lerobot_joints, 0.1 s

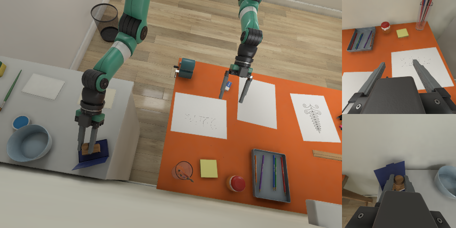R joints 16 22 72 12 -42 -15, 556 -323 88, 78 -8 -61, -10 -100 0, 26. L joints 0 -40 136 0 -51 0, 243 200 94, 72 0 -70, 0 -100 0, 80. Torso joints 410. Camera 625 -74 704, -39 4 -92, -15 98 11
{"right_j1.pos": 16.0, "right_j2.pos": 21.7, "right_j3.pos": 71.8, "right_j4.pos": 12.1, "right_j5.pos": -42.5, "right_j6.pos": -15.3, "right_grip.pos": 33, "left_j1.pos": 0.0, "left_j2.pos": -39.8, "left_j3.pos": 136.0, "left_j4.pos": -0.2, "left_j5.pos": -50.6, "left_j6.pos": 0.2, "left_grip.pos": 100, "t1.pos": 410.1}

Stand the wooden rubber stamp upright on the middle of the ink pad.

{"right_j1.pos": 15.9, "right_j2.pos": 21.8, "right_j3.pos": 70.3, "right_j4.pos": 12.3, "right_j5.pos": -41.2, "right_j6.pos": -15.6, "right_grip.pos": 0, "left_j1.pos": 0.0, "left_j2.pos": -39.8, "left_j3.pos": 136.0, "left_j4.pos": -0.1, "left_j5.pos": -50.6, "left_j6.pos": 0.1, "left_grip.pos": 100, "t1.pos": 410.1}
